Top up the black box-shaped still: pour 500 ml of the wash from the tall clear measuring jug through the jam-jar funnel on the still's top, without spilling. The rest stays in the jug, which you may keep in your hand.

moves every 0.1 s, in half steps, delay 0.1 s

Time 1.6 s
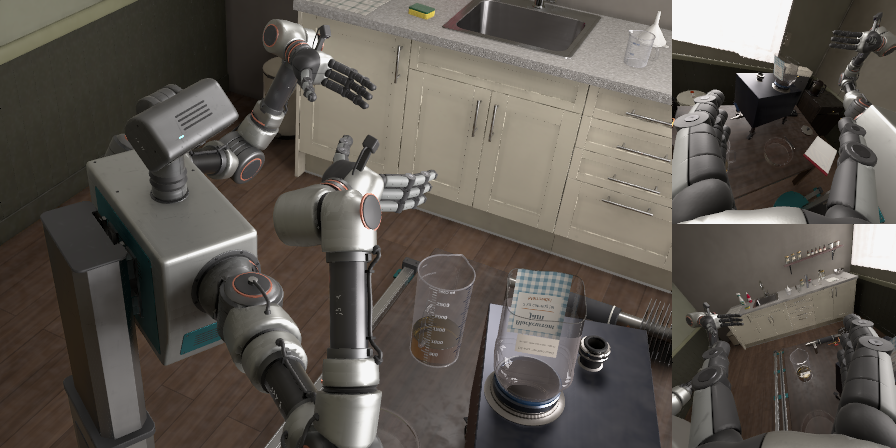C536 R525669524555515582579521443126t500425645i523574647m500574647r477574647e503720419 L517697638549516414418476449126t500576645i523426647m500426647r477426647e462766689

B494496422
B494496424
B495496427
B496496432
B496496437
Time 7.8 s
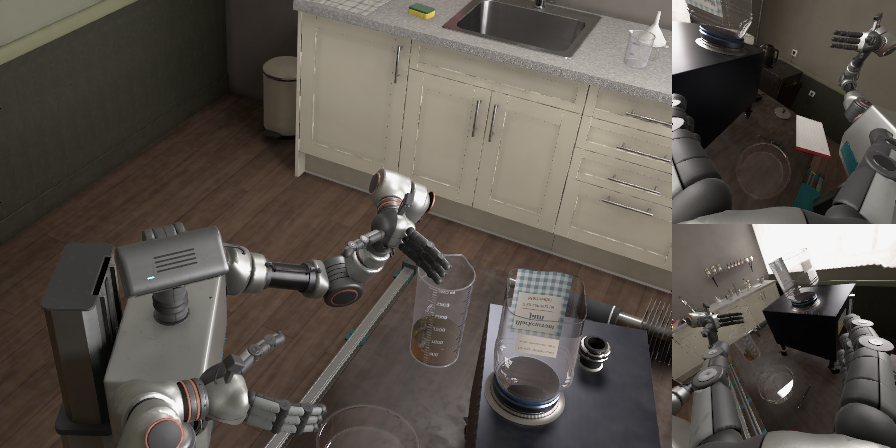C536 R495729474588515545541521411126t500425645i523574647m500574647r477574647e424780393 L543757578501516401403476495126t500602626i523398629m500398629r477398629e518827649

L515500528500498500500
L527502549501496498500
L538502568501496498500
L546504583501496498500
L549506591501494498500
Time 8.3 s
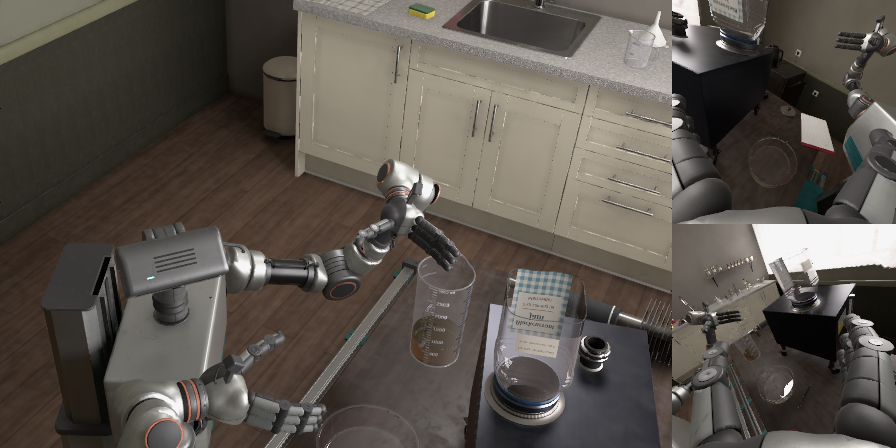C536 R495729474588515545541521411126t500425645i523574647m500574647r477574647e424780393 L551758593504516401403477492126t500602625i523398629m500398629r477398629e516825656

L548510593502492496500
L547514592502492496500e487488531
L544520593502492496500e486490529
L542526592502492496500
L538532592502492496500e474490543
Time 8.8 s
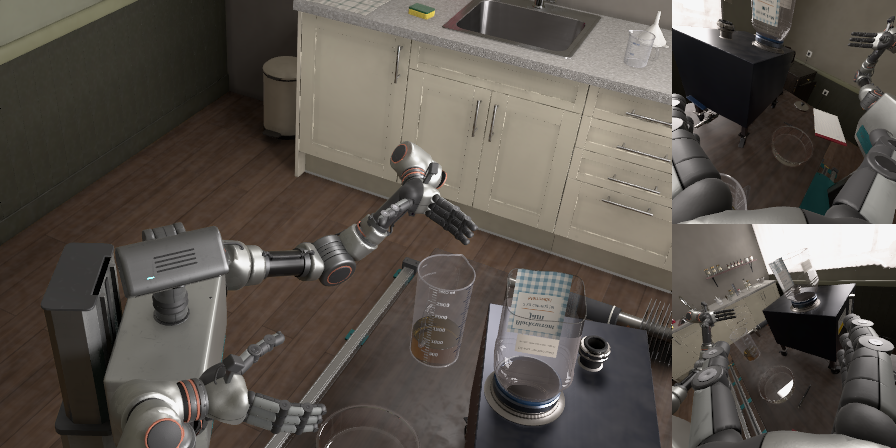C536 R495729474588515545541521411126t500425645i523574647m500574647r477574647e424780393 L564763619511517402403481485126t500602625i523398629m500398629r477398629e512821665

L534538590502490496500e464494551
L530546588502488496500e464498547
L524554583502488496500
L518566578503488495500
L511574572503488495500
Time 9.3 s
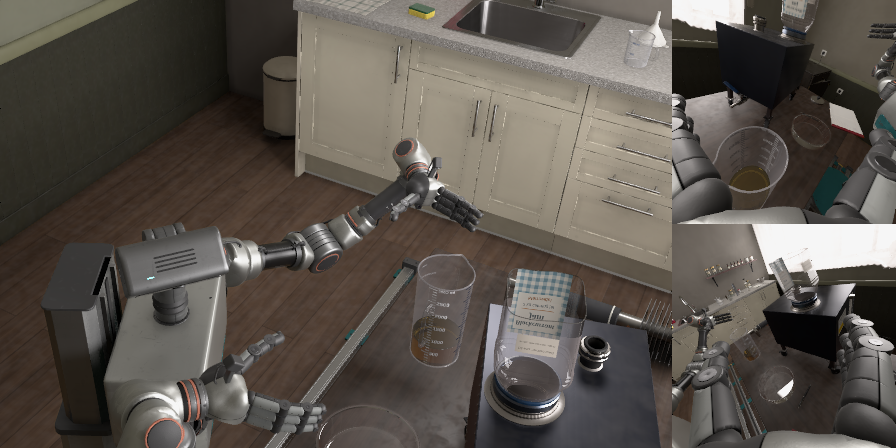C536 R495729474588515545541521411126t500425645i523574647m500574647r477574647e424780393 L572777643522517404404485476126t500602625i523398629m500398629r477398629e502823676

L504582564503486495500
L496588554503486495500
L489594541503486495500
L483598530503486495500
L480602519503486495500e436570495
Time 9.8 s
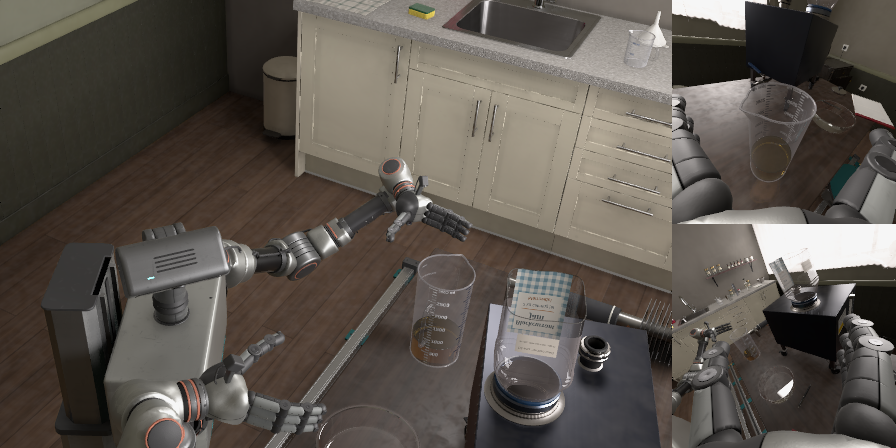C536 R495729474588515545541521411126t500425645i523574647m500574647r477574647e424780393 L571802657535517408408491463126t500602625i523398629m500398629r477398629e487837681

L477602511503486495500e435572486
L475602501503484495500e434574475
L477598493504484493500e439572466
L483588485504484493500e444564464
L490572484503486495500
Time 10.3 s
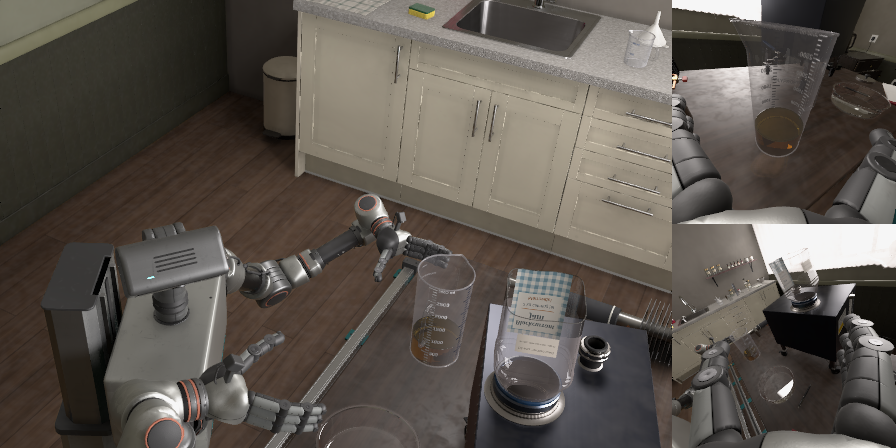C536 R495729474588515545541521411126t500425645i523574647m500574647r477574647e424780393 L566827657549517414413497450126t500602625i523398629m500398629r477398629e472853676

L497548488502490496500
L502526492501494498500
hold
L501502498
L500500500500500500500
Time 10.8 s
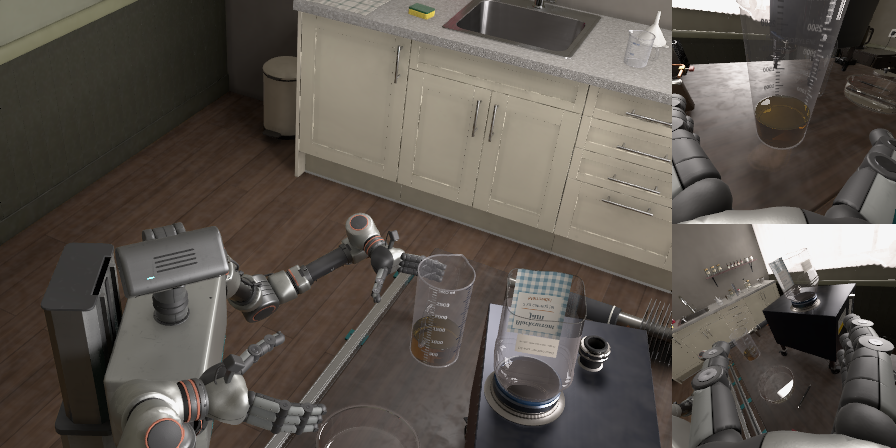C536 R495729474588515545541521411126t500425645i523574647m500574647r477574647e424780393 L565836655555516418417500444126t500602625i523398629m500398629r477398629e465861670

hold
L502500496t500496504i500505503m500505503r500505503
L506500487t500490509i500511507m500511507r500511507
L513502478t500489510i500513508m500513508r500513508
L525504463t500488509i500513508m500513508r500513508
L533508451t500488509i500511507m500511507r500511507
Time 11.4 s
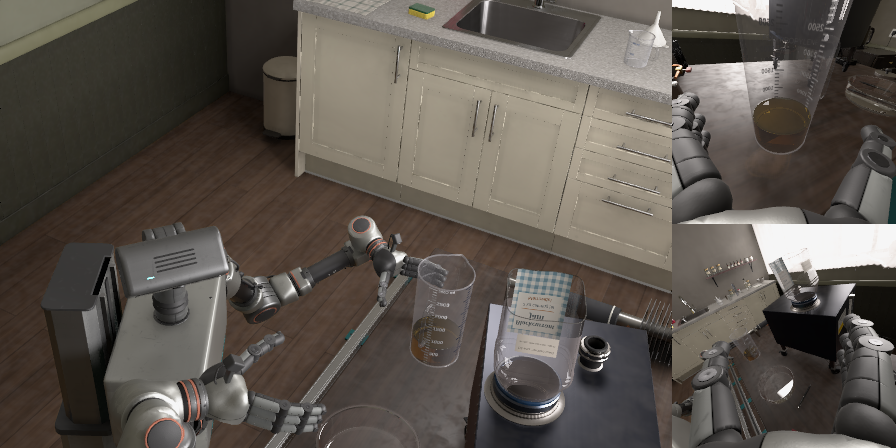C536 R495729474588515545541521411126t500425645i523574647m500574647r477574647e424780393 L567836651555516418417500444126t500594632i523409636m500409636r477409636e466862669

L535510446t500496503i500503502m500503502r500503502
L534508448t500501500
L533508451t500498502i500503502m500503502r500503502
L529508459t500495503e523508471
L523508467t500496502i500501501m500501501r500501501
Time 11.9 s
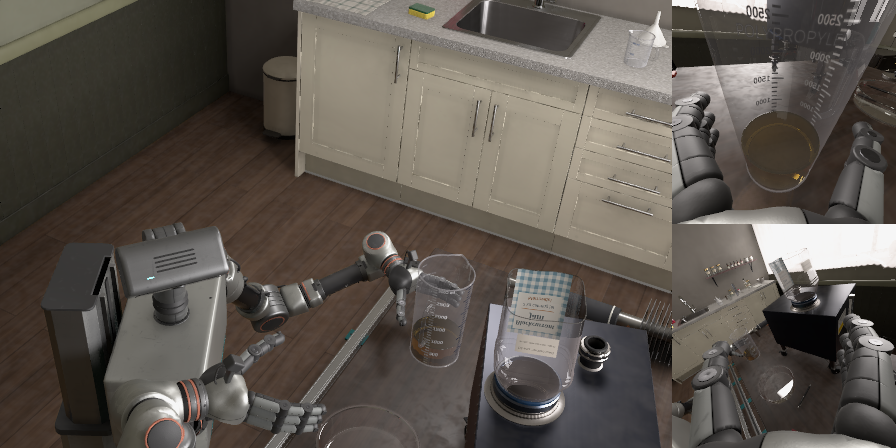C536 R495729474588515545541521411126t500425645i523574647m500574647r477574647e424780393 L577839637555516418417500444126t500588637i523416640m500416640r477416640e472863663

L517504475t500485507i500506503m500506503r500506503
L511502483t500500501i500499500m500499500r500499500
L506502492t500498501i500502501m500502501r500502501
Lt500486506i500508504m500508504r500508504
Lt500501499i500500501m500500501r500500501
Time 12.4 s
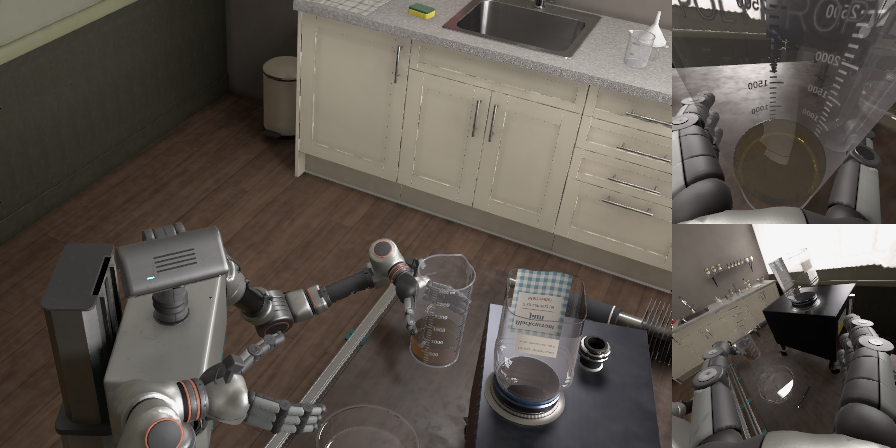C536 R494729474588515545541521411126t500425645i523574647m500574647r477574647e424780393 L580840632555516418417500444126t500580642i523420643m500420643r477420643e475864659

Li500499499m500499499r500499499
Lt500508496i500496498m500496498r500496498
L501500498t500504499i500501501m500505503r500505503
Lt500501500i500499500m500504503r500504503
L500500500m500505503r500505503
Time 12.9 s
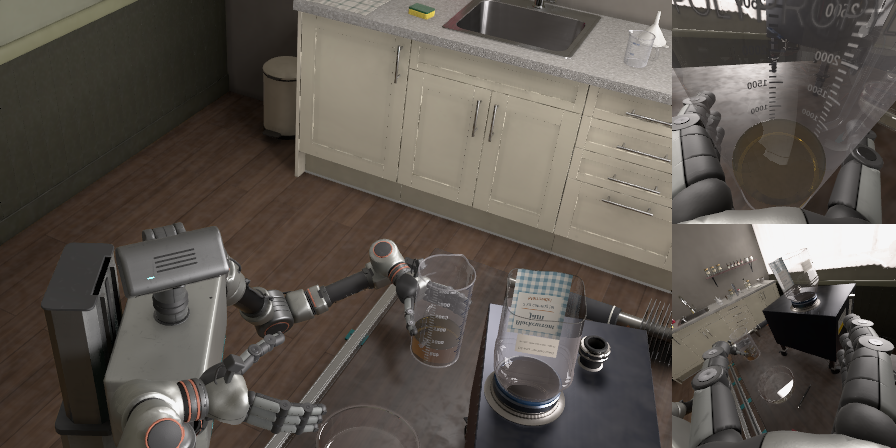C536 R495729474588515545541521411126t500425645i523574647m500574647r477574647e424780393 L580840632555516418417500444126t500584640i523419643m500421644r477421644e475864659

Lm500501500r500506502
Lr500507501
Lr500505501
Lt500488505i500507503m500507503r500502501
Lt500474509i500514505m500514505r500508503
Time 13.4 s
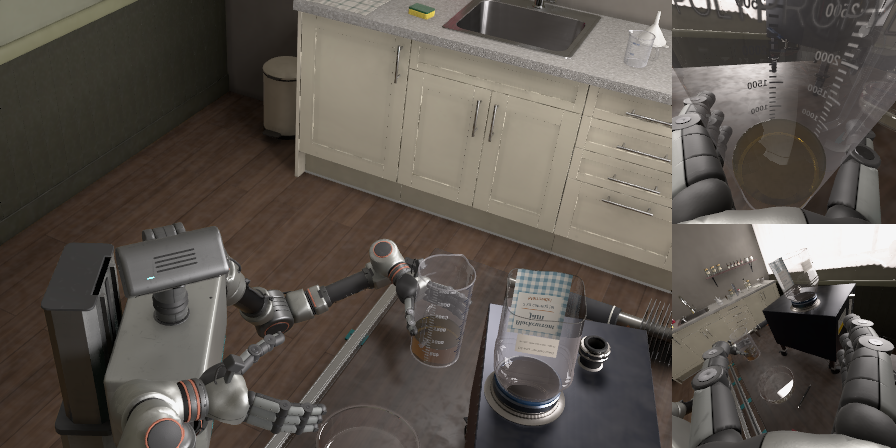C536 R495729474588515545541521411126t500425645i523574647m500574647r477574647e424780393 L580840632555516418417500444126t500583641i523419643m500423645r477428646e475864659

Lt500462510i500521507m500520506r500516505
Lm500519506r500519506
Lt500468507i500519506m500522506r500524505
Lm500522506
Lr500524505
hold
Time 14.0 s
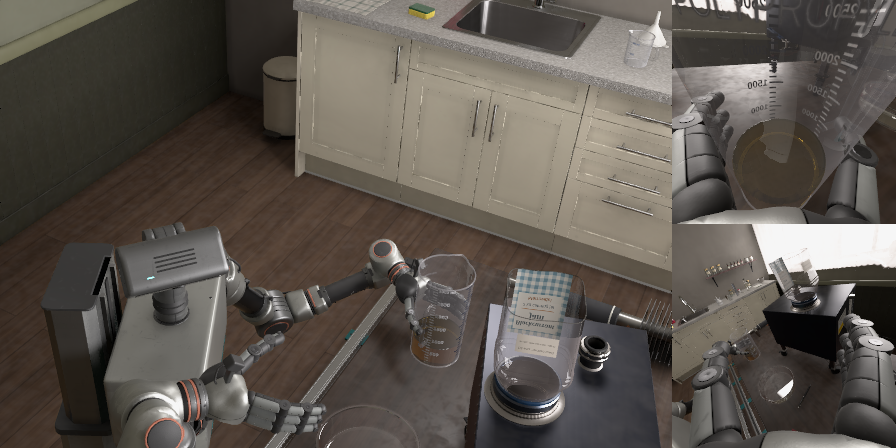C536 R495729474588515545541521411126t500425645i523574647m500574647r477574647e424780393 L580840632555516418417500444124t500570646i523427646m500428647r477430647e475864659

hold
L501490498
L501478498501500498500
L498456499501502498500t500470506
R496500498 L492434498500508500500
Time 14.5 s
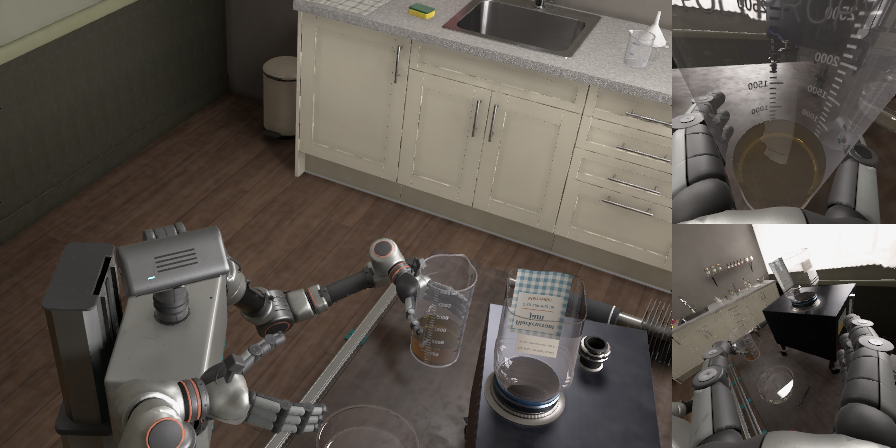C536 R495729474588515545541521411126t500425645i523574647m500574647r477574647e424780393 L581838632555516418417500444124t500571646i523427646m500428647r477430647e477863660

L485412495500520500500
L478402491500530500500
L471402486500536500500e558448517
L466406479501536498500
L460410472498536499500t500471506i500516505m500522505r500524505
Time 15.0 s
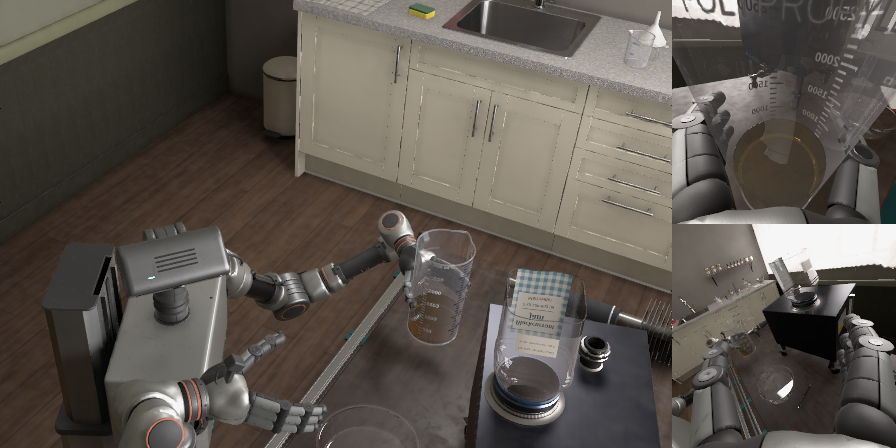C536 R495729474588515545541521411126t500425645i523574647m500574647r477574647e424780393 L574814629534516407406500466124t500571646i523428646m500429647r477430647e490850666

L455414465497536501500
L454416458497536505500
L453418450496534509500
L454422444495532511500e537466489
L456424439495528511500e533468487
